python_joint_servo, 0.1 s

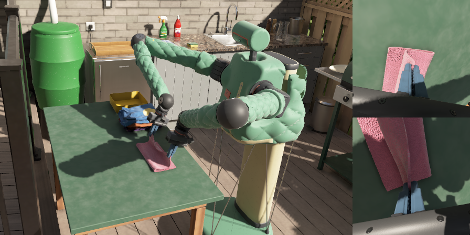R joints 106 45 -124 140 -124 70 12, 560 -146 870, 38 0 -93, 93 0 38, 3. L joints 110 35 -126 139 -122 68 21, 550 93 874, 38 0 -93, 93 0 38, 2. Torso joints 625. Base. Camera 1232 1521 1856, -40 -81 -44, -91 41 7
right.servo_j([1.858, 0.784, -2.167, 2.444, -2.165, 1.226, 0.218])
right.gripper.move(0.003)
left.servo_j([1.915, 0.618, -2.200, 2.432, -2.125, 1.195, 0.363])
left.gripper.move(0.002)
torso.move(0.625)
base.move(0.000, 0.000, 0.000)

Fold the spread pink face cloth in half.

right.servo_j([1.894, 0.789, -2.151, 2.417, -2.075, 1.207, 0.161])
right.gripper.move(0.000)
left.servo_j([1.954, 0.629, -2.183, 2.405, -2.031, 1.172, 0.293])
left.gripper.move(0.000)
torso.move(0.623)
